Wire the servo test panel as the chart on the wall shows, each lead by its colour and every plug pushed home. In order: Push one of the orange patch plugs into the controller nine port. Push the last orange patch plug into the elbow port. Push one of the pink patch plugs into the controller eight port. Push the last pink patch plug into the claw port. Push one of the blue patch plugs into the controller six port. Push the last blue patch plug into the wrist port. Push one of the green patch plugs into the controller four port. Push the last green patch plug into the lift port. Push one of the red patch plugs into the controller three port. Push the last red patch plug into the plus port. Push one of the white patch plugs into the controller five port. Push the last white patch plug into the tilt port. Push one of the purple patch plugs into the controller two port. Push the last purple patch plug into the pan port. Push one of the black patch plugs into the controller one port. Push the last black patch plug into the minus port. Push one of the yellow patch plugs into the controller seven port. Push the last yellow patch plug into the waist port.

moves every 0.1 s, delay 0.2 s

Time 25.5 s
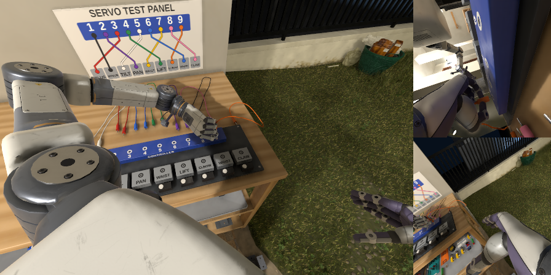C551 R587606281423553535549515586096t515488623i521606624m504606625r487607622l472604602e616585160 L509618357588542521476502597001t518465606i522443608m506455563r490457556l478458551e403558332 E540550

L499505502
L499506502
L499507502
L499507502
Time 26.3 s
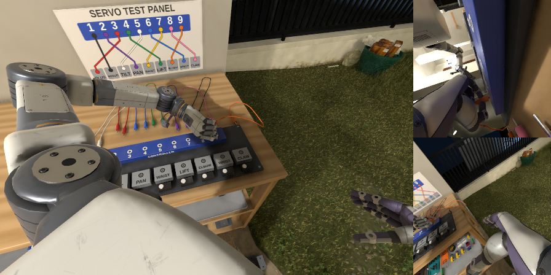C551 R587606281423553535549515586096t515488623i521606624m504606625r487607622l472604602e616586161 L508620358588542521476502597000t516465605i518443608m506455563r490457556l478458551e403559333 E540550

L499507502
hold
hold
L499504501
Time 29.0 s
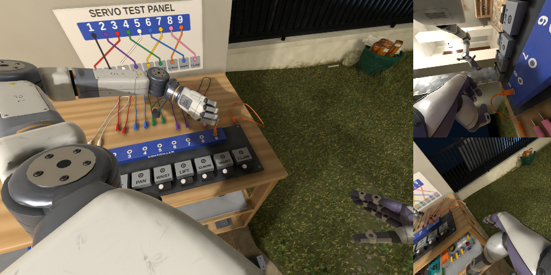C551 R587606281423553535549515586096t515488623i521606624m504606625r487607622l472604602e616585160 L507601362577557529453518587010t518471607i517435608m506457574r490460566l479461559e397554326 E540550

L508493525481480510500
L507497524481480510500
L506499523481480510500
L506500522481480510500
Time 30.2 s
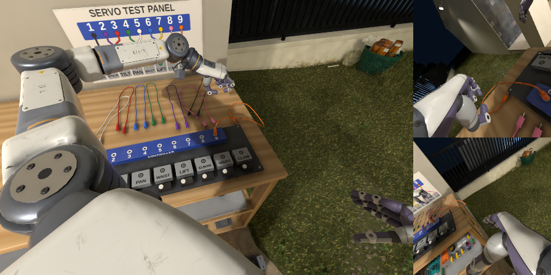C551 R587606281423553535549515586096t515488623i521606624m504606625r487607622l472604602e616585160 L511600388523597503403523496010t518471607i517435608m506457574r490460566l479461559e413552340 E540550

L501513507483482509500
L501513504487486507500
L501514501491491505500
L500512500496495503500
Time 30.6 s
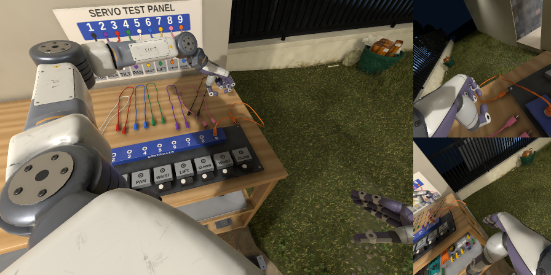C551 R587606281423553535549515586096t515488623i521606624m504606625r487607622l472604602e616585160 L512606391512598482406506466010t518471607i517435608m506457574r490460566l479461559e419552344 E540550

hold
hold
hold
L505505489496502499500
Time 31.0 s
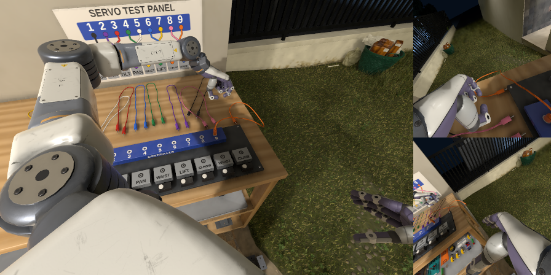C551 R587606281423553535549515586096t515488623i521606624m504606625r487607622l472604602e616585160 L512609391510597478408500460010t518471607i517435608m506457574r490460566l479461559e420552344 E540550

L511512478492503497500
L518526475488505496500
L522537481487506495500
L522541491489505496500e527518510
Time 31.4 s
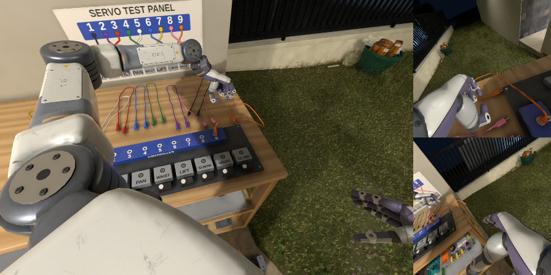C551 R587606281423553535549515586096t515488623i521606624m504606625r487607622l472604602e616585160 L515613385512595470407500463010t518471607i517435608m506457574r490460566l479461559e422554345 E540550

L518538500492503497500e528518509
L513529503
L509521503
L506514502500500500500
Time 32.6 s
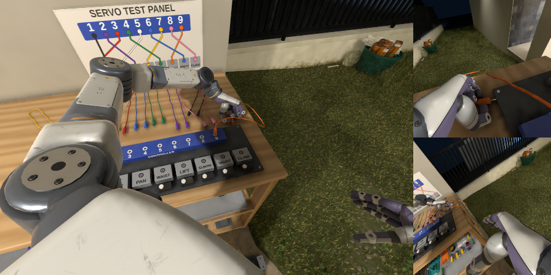C551 R587606281423553535549515586096t515488623i521606624m504606625r487607622l472604602e616586160 L526633383515588456405500469010t518471606i518436607m506457574r490460566l479461559e436564350 E540550

L500500499500509500500
L499498499500514500500
L499498499500517500500
L500499498500515500500
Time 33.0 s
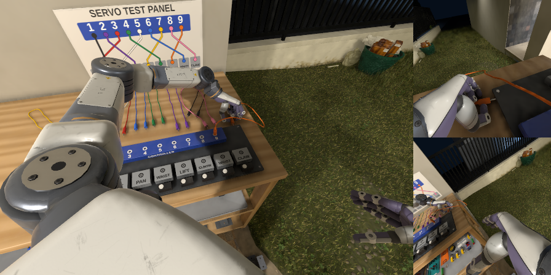C551 R587606281423553535549515586096t515488623i521606624m504606625r487607622l472604602e616586160 L526633382511588455403500477010t517471606i518435608m506457574r490460566l479461559e439565351 E540550

L500503499500508500500t501500500
L499505500
hold
Li500501500
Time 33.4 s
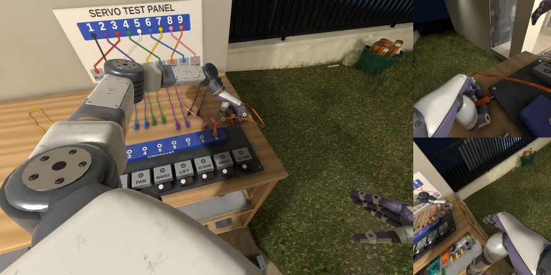C551 R587606281423553535549515586096t515488623i521606624m504606625r487607622l472604602e616585160 L525633382504589454400501493010t517471606i518435608m506457574r490460566l479461559e444566352 E540550

Lt500500501
hold
Lt500496501i500505500
hold
Li500505500
Lt499497500i500505500
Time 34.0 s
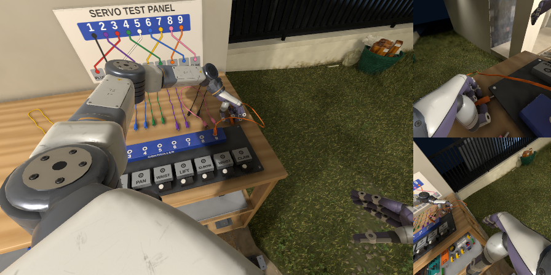C551 R587606281423553535549515586096t515488623i521606624m504606625r487607622l472604602e616586160 L525633382504589454400501493007t518469606i518438608m506457574r490460566l479461559e444567352 E540550

Li500505500
L500504500t499499500i500502500
Lt500498498i501503498m500500499
Lt500492495i501507495m500500497r500500497l500500498
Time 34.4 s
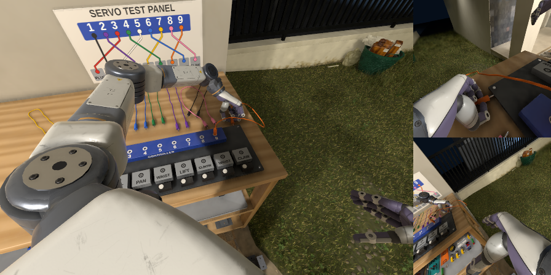C551 R587606281423553535549515586096t515488623i521606624m504606625r487607622l472604602e616586160 L525633382504589454400501493003t518467606i518442608m506457574r490460566l479461559e444567352 E540550

Lt501488493i503512493l501500497
Li502511494m500500497r500500497
L499501500t500488495i500513494m500500497r500500497l501499497
L499497500t501488495i497513493m500500497
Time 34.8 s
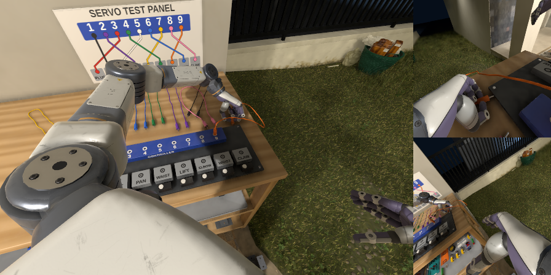C551 R587606281423553535549515586096t515488623i521606624m504606625r487607622l472604602e616586160 L525634382504588454400501493001t518465605i524443607m506457571r490460563l479461557e444567352 E540550

L499491500500501500500m500500497r500500497l500500498
L500482500502502499500t502491496i499510494m500500497r500500497l500500498
L500477499506504496500t502495498i499506497m500500497l500500498
L499475497511507493500t501496498i499505497m500500497r500499497l500499498
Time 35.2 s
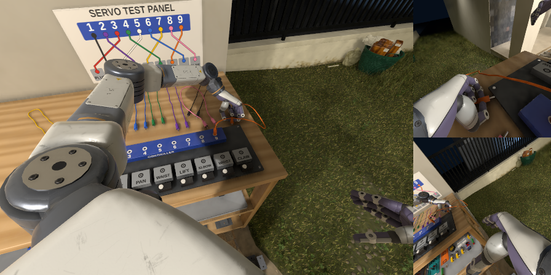C551 R587606281423553535549515586096t515488623i521606624m504606625r487607622l472604602e616585160 L525631382503589454400501494000t518465606i521443608m507456568r490460560l479461554e443565351 E540550

L498475495516511490500m500500497l500499498
L496474492518513488500m500499498
L495474490519514487500m500499498r499499499l500499499
L493475488520514486500
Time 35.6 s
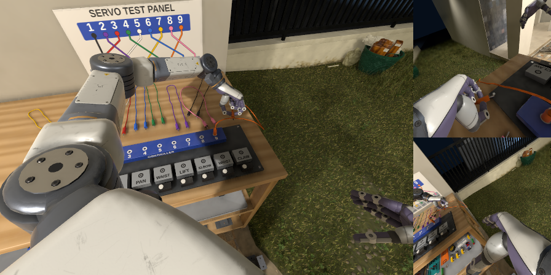C551 R587606281423553535549515586096t515488623i521606624m504606625r487607622l472604602e616585160 L525621381509595470401511507001t518466606i518443608m507456564r490459557l479460552e434561350 E540550

L493476486520514486500
L492477485519514487500r500498499l500499500
L492479485518513488500
L492482487517511489500t501495498i501506497
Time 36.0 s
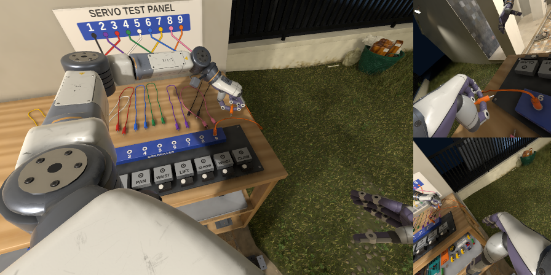C551 R587606281423553535549515586096t515488623i521606624m504606625r487607622l472604602e616585160 L523611376524597495408524532002t518466606i518443608m507455563r490458556l478459551e422558345 E540550

L494487490512509492500
L497494495506505496500
hold
L501500500
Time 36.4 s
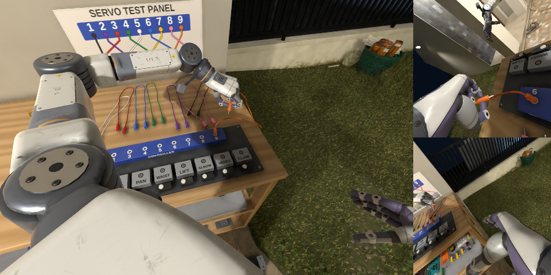C551 R588606281423553535549515586096t515488623i521606624m504606625r487607622l472604602e616586160 L520604372537592512418526551002t519466606i518443608m507455563r490457555l478458551e415558341 E540550

hold
L498497495502502499500
L492492485507505496500
L485487474512508492500
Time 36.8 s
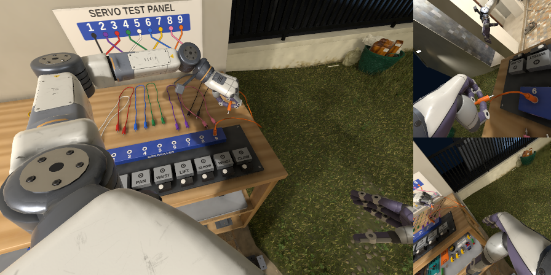C551 R587606281423553535549515586096t515488623i521606624m504606625r487607622l472604602e616586160 L520604372537592512418526551002t519466606i518443608m507455563r490457555l478458551e414557340 E540550

L479486463516512489500
L476489456519514488500
L475494453520514487500t501493497i502507496
L475498452520514487500t501492496i502509495
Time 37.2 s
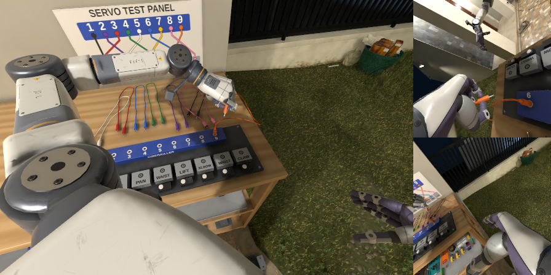C551 R587606281423553535549515586096t515488623i521606624m504606625r487607622l472604602e616585160 L513598357552581526432522569002t519466606i518443608m507455563r490457555l478458551e401555330 E540550

L474502452520515487500t501490495i502510494e466490459
L475508455519515488500t501489495i501511493e471494460
L478518460519515488500t501488494i502512492e478499466
L483527469516513490500
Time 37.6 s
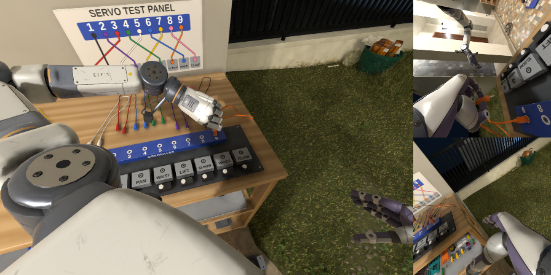C551 R587606281423553535549515586096t515488623i521606624m504606625r487607622l472604602e616585160 L505597340569564534448511585001t519465606i519444607m507455563r490457555l478458551e387550313 E540550

L490533481511509493500t502487494i503513493
L495534490507505496500
L498528497t501489495i502511494
L499520500t501490496i502510494m500499500
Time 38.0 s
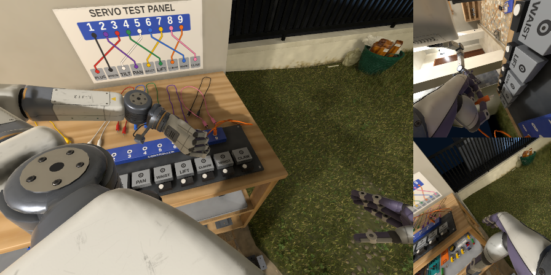C551 R587606281423553535549515586096t515488623i521606624m504606625r487607622l472604602e616585160 L500608329581547534462499593001t519465606i519444607m507455563r490457555l478458551e384551308 E540550

L500512500t501492497i502509495
L500506500t500494498i501506497
hold
L500501500
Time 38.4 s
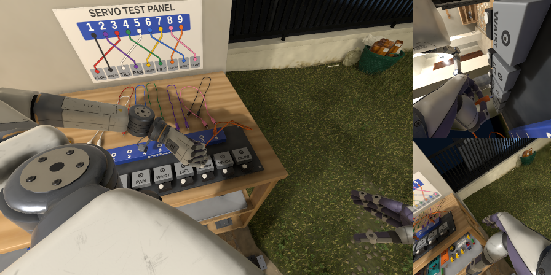C551 R587606281423553535549515586096t515488623i521606624m504606625r487607622l472604602e616585160 L499615328582546534463497593002t519466606i519444608m507455563r490457555l478458551e385552310 E540550

hold
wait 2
L500501499
L500503499
L500504499
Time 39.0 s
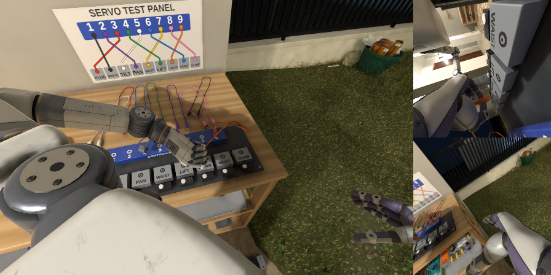C551 R587606281423553535549515586096t515488623i521606624m504606625r487607622l472604602e616585160 L499616328582546534463497593002t518466606i518444608m507455563r490457555l478458551e385552310 E540550

L500505500
L499505500
L499505500
L499503499
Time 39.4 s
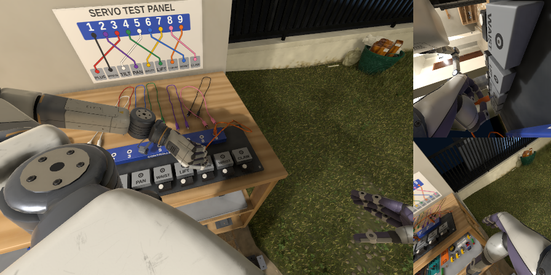C551 R587606281423553535549515586096t515488623i521606624m504606625r487607622l472604602e616585160 L499618328582546534463497593002t518466606i518444608m507455563r490457555l478458551e386552311 E540550

hold
L498502500t502492496i502508495
L498502500t502491496i502509494
Lt502489495i502510493
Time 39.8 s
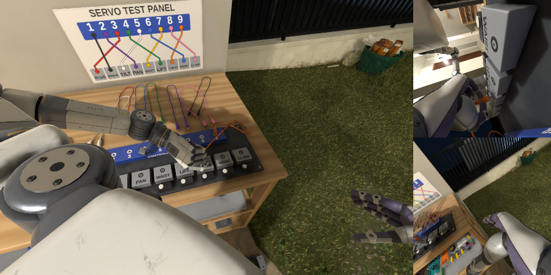C551 R587606281423553535549515586096t515488623i521606624m504606625r487607622l472604602e616585160 L499618328582546534463497593002t518466606i518444608m507455563r490457555l478458551e386552311 E540550

Lt502488495i502512493
Lt502487494i503513492
hold
Lt502487493
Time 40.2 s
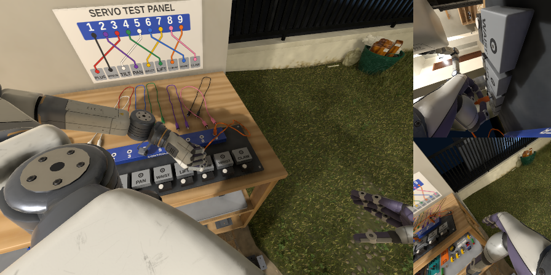C551 R587606281423553535549515586096t515488623i521606624m504606625r487607622l472604602e616585160 L499618327582546534463497593001t518465606i519444608m507455563r490457555l478458551e386552311 E540550

Lt503484492i504515490
L499503501t503483491i504517489
L499505502t503482490i504517488
L499507502i504518488
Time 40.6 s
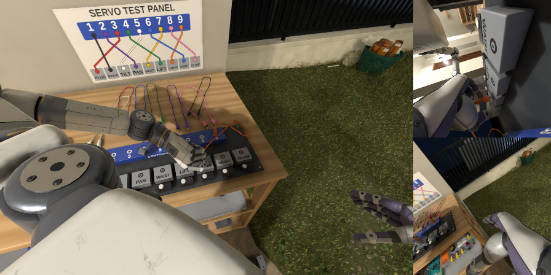C551 R587606281423553535549515586096t515488623i521606624m504606625r487607622l472604602e616585160 L498619328582546534463497593001t518465606i518444608m507455563r490457555l478458551e386552311 E540550

L499507502
L498508502500500500500
L498508502
L499509503
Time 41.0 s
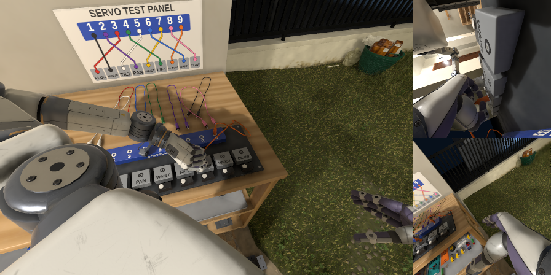C551 R587606281423553535549515586096t515488623i521606624m504606625r487607622l472604602e616585161 L498620328582546533464497593001t517465606i518443608m507455563r490457555l478458551e386552312 E540550

L499508503
hold
L499507502t502482490
hold
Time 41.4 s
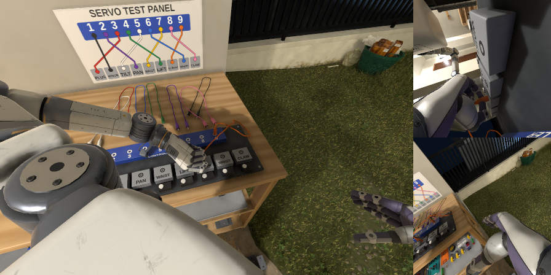C551 R587606281423553535549515586096t515488623i521606624m504606625r487607622l472604602e616585161 L498621328582546533464497593001t517465606i518443608m507455563r490457555l478458551e387553313 E540550

hold
L499502501
L499499501
hold
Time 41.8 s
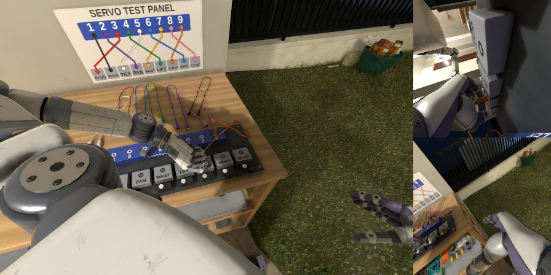C551 R587606281423553535549515586096t515488623i521606624m504606625r487607622l472604602e616585160 L498622328582546533463498593000t516464606i518443608m507455563r490457555l478458551e387553313 E540550

hold
L500500501
hold
Lt502487492i503514491
Lt501495498i501505498
Lt500501500i500499500
Lt500503500i500497500
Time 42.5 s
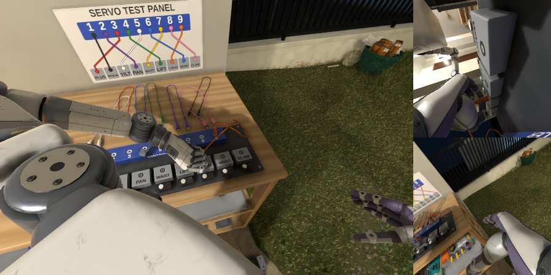C551 R587606281423553535549515586096t515488623i521606624m504606625r487607622l472604602e616585160 L498621328582546534463498593001t517464606i518443609m507455563r490457555l478458551e387553312 E540550

Lt499505500i499496499
Lt500507501i499493499m500501505r500502504l501502503
Lt500504501i499493499m500502507l500501503
L500500499t501501500i500497499m500502507r500502507l500501504
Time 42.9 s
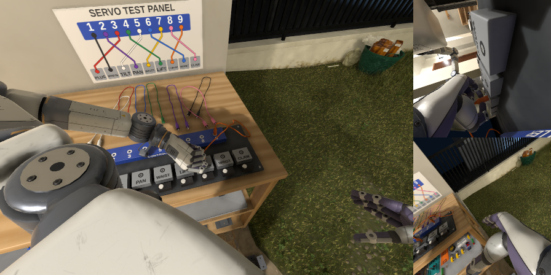C551 R587606281423553535549515586096t515488623i521606624m504606625r487607622l472604602e616585160 L498621328582546534463497593007t517469606i518439608m507455563r490457556l478458551e387553312 E540550

L499500499m500500506r500500504l500501502
L495498498i500501500m500500505r500500502l501502504
L492494497r500500502l501501504
L494485497
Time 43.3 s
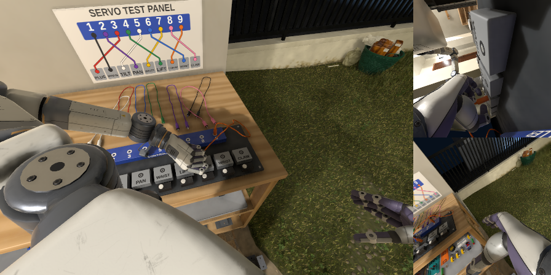C551 R587606281423553535549515586096t515488623i521606624m504606625r487607622l472604602e616585160 L498621328582546534463497593011t517471606i518434607m507456572r490459562l478460555e386552311 E540550

L498474499499499500500i500501500r500500502
L499462504494494502500r500500502l500500501e490494479
L498454511489489504500
L495457524485485505500r500501501
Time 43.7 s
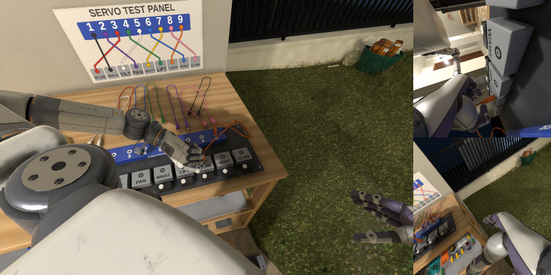C551 R587606281423553535549515586096t515488623i521606624m504606625r487607622l472604602e616585160 L496613327581547534462499592010t517471606i517435608m507457574r490459564l479461559e383550304 E540550

L492466537482482506500
L492480544480480506500
L492491544480479506500
L492498541480479507500
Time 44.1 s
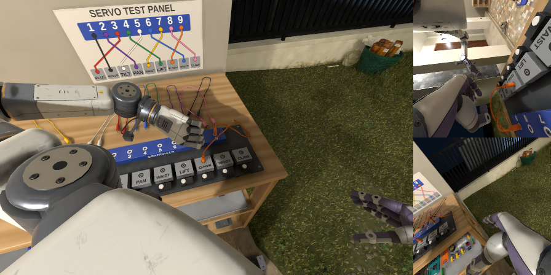C551 R587606281423553535549515586096t515488623i521606624m504606625r487607622l472604602e616586160 L493597339569561539442515580010t517471606i518435607m507457574r490460566l478461560e381546301 E540550

L492499538480479507500
L493500535481479507500
L494500533481480507500
L494500531480480507500e507499513
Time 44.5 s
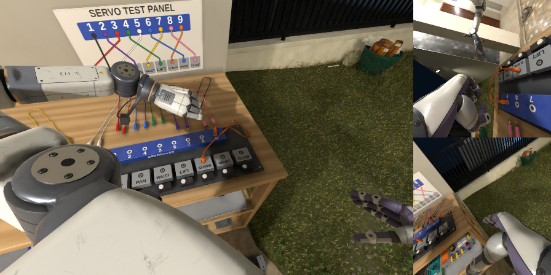C551 R587606281423553535549515586096t515488623i521606624m504606625r487607622l472604602e616585160 L488597355550578536419528552010t517471606i518435607m507457574r490460566l478461560e384543306 E540550

L494500530480479507500
L494501528481479507500
L494502527481479507500
L494503525481479507500
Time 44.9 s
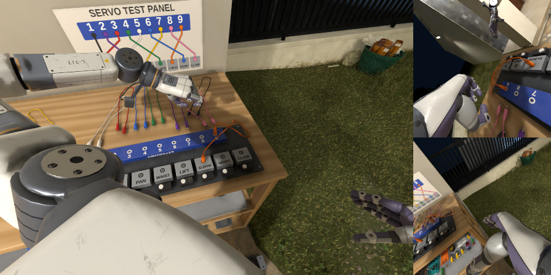C551 R587606281423553535549515586096t515488623i521606624m504606625r487607622l472604602e616585160 L485597368533591523406530517010t517471606i518435607m507457574r490460566l478461560e387542312 E540550

L495505524480479507500
L495508522480480507500
L495511520481480507500
L496515515482480507500
